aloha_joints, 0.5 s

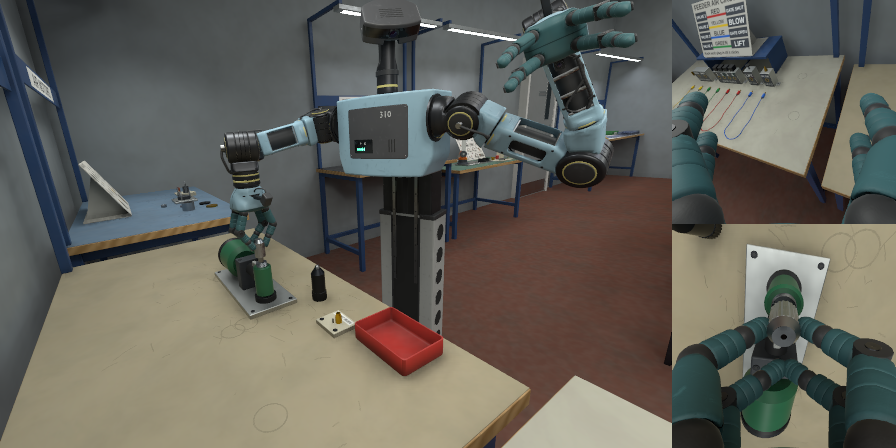R joints 76 29 -78 89 78 -95 66, 503 -104 156, 0 0 -100, 99 -14 0, 16, tips 19 -16 130, 19 16 130, -19 5 126, -19 -5 126. L joints -22 58 81 142 -110 87 -83, 375 455 482, 92 22 -34, 11 -95 -30, 112, tips 19 66 131, 19 -66 131, -19 -66 131, -19 66 131. Torso joints 725. Base. Camera 948 521 399, -74 -62 -27, -63 78 -6
[-0.391, 1.009, 1.409, 2.474, -1.916, 1.512, -1.441, 1.00, 0.019, 0.066, 0.131, 0.019, -0.066, 0.131, -0.019, -0.066, 0.131, -0.019, 0.066, 0.131, 1.328, 0.511, -1.365, 1.549, 1.356, -1.653, 1.149, 0.15, 0.019, -0.016, 0.130, 0.019, 0.016, 0.130, -0.019, 0.005, 0.126, -0.019, -0.005, 0.126, 0.725, 0.000, 0.000, 0.000]

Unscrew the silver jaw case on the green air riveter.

[-0.392, 1.008, 1.409, 2.475, -1.916, 1.512, -1.442, 1.00, 0.019, 0.066, 0.131, 0.019, -0.066, 0.131, -0.019, -0.066, 0.131, -0.019, 0.066, 0.131, 1.388, 0.443, -1.428, 1.426, 1.398, -1.607, -0.192, 0.01, 0.019, 0.010, 0.116, 0.019, -0.022, 0.104, -0.019, -0.021, 0.108, -0.019, 0.022, 0.107, 0.726, 0.000, 0.000, 0.000]
